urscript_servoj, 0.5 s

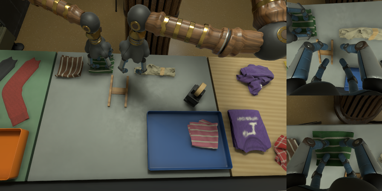R joints 83 75 -142 141 38 -73 29, 301 -298 21, 1 1 -100, 71 70 1, 52, tips 0 -36 179, 35 0 179, 0 36 179, -36 0 179. L joints 14 74 -105 122 67 -82 66, 396 -121 144, 0 -9 -100, -70 71 -6, 61, tips 0 41 179, 41 0 179, 0 -40 179, -40 0 179. Torso joints 423. Base. Camera 824 -112 800, -37 7 -93, 1 100 7
servoj([1.4484, 1.3132, -2.4803, 2.4533, 0.6566, -1.2704, 0.4982]) # right
rq_move(187) # right
set_thumb([0.000, -0.036, 0.179]) # right
set_index([0.035, 0.000, 0.179]) # right
set_middle([0.000, 0.036, 0.179]) # right
set_ring([-0.036, 0.000, 0.179]) # right
servoj([0.2416, 1.2877, -1.8276, 2.1288, 1.1609, -1.4275, 1.1451]) # left
rq_move(175) # left
set_thumb([0.000, 0.041, 0.179]) # left
set_index([0.041, 0.000, 0.179]) # left
set_middle([0.000, -0.040, 0.179]) # left
set_ring([-0.040, 0.000, 0.179]) # left
set_torso([0.423])
set_base([0.000, 0.000, 0.0000])

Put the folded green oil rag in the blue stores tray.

servoj([1.4242, 1.2704, -2.4858, 2.4625, 0.6314, -1.3118, 0.5366]) # right
rq_move(185) # right
set_index([0.037, 0.000, 0.179]) # right
set_thumb([0.000, 0.040, 0.179]) # left
set_ring([-0.040, 0.000, 0.178]) # left
